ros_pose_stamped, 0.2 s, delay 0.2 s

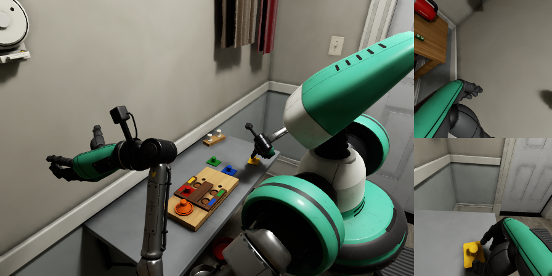R 452 -369 58, 52 -10 -85, -19 -98 0, 19, tips 15 23 124, 15 70 126, 7 43 74, -10 40 66, -21 39 60. L 493 396 456, 99 -14 -4, -12 -93 35, 96, tips 15 12 123, 21 -106 124, 4 -106 125, -13 -107 122, -28 -104 102. Base. Camera -78 595 771, 57 -65 -50, -76 -65 -1
right_pose: {position: {x: 0.4516, y: -0.3687, z: 0.0578}, orientation: {x: 0.957, y: -0.094, z: 0.273, w: 0.026}}
right_gripper: {position: 0.0186}
right_thumb: {thumb_x: 0.0153, thumb_y: 0.0233, thumb_z: 0.1242}
right_index: {index_x: 0.0151, index_y: 0.0704, index_z: 0.1255}
right_middle: {middle_x: 0.0065, middle_y: 0.0434, middle_z: 0.0740}
right_ring: {ring_x: -0.0096, ring_y: 0.0401, ring_z: 0.0659}
right_little: {little_x: -0.0209, little_y: 0.0389, little_z: 0.0595}
left_pose: {position: {x: 0.4927, y: 0.3959, z: 0.4563}, orientation: {x: 0.716, y: 0.076, z: 0.672, w: 0.171}}
left_gripper: {position: 0.0960}
left_thumb: {thumb_x: 0.0150, thumb_y: 0.0120, thumb_z: 0.1231}
left_index: {index_x: 0.0211, index_y: -0.1056, index_z: 0.1242}
left_middle: {middle_x: 0.0040, middle_y: -0.1062, middle_z: 0.1253}
left_ring: {ring_x: -0.0126, ring_y: -0.1069, ring_z: 0.1215}
left_little: {little_x: -0.0281, little_y: -0.1044, little_z: 0.1022}
base: {forward: 0.0000, left: 0.0000, turn_left: 0.000}

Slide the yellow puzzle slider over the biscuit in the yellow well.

right_pose: {position: {x: 0.4496, y: -0.3800, z: 0.0525}, orientation: {x: 0.956, y: -0.103, z: 0.274, w: 0.027}}
right_gripper: {position: 0.0188}
right_thumb: {thumb_x: 0.0154, thumb_y: 0.0231, thumb_z: 0.1242}
right_index: {index_x: 0.0150, index_y: 0.0707, index_z: 0.1248}
right_middle: {middle_x: 0.0063, middle_y: 0.0434, middle_z: 0.0738}
right_ring: {ring_x: -0.0097, ring_y: 0.0402, ring_z: 0.0656}
right_little: {little_x: -0.0207, little_y: 0.0389, little_z: 0.0596}
left_pose: {position: {x: 0.4927, y: 0.3963, z: 0.4559}, orientation: {x: 0.716, y: 0.076, z: 0.673, w: 0.171}}
base: {forward: 0.0000, left: 0.0001, turn_left: 0.000}
